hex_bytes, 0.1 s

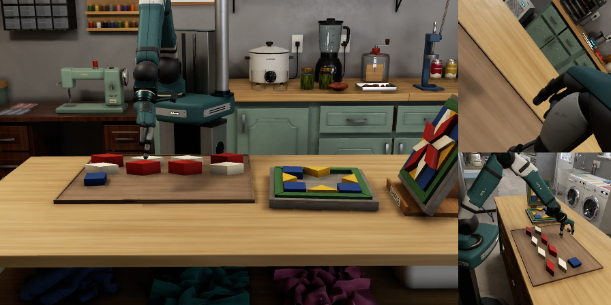R -234 395 1415, -9 99 -7, 11 -6 -99, 45, tips 15 5 124, 15 88 125, 6 43 74. Base. Camera 506, 0 27 96, 100 1 0

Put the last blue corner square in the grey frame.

6B879784881F78C803869800800800800800800800800800800800800
